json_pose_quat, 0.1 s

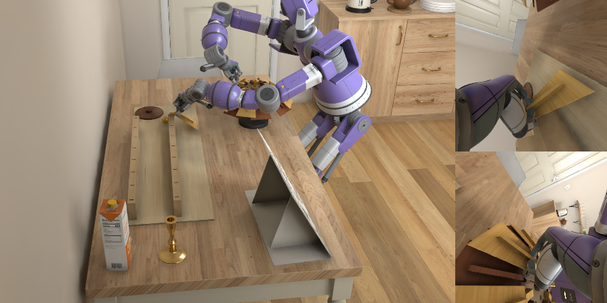R 349 -139 186, -44 28 -86, -56 -83 2, 0, tips 17 36 106, 19 55 108, 7 45 63, -10 43 56. L 651 -144 87, 58 -21 -78, 35 94 1, 0, tips 18 -36 106, 19 -55 107, 7 -44 70, -10 -40 62. Base. Camera 1316 1918 1147, -35 -79 -50, -91 40 1
{"right": {"position": [0.349, -0.139, 0.186], "rotation": [0.071, -0.920, 0.286, 0.259], "gripper": 0.000, "thumb": [0.017, 0.036, 0.106], "index": [0.019, 0.055, 0.108], "middle": [0.007, 0.045, 0.063], "ring": [-0.010, 0.043, 0.056]}, "left": {"position": [0.651, -0.144, 0.087], "rotation": [0.324, 0.168, 0.929, -0.053], "gripper": 0.000, "thumb": [0.018, -0.036, 0.106], "index": [0.019, -0.055, 0.107], "middle": [0.007, -0.044, 0.070], "ring": [-0.010, -0.040, 0.062]}, "base": [0.000, 0.000, 0.000]}

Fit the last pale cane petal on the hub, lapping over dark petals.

{"right": {"position": [0.349, -0.140, 0.179], "rotation": [0.077, -0.918, 0.284, 0.266], "thumb": [0.020, 0.054, 0.095], "index": [0.022, 0.039, 0.097], "middle": [0.007, 0.045, 0.062], "ring": [-0.010, 0.042, 0.056]}, "left": {"position": [0.651, -0.144, 0.086], "thumb": [0.020, -0.054, 0.096], "index": [0.022, -0.040, 0.098], "middle": [0.007, -0.044, 0.067], "ring": [-0.010, -0.040, 0.059]}}
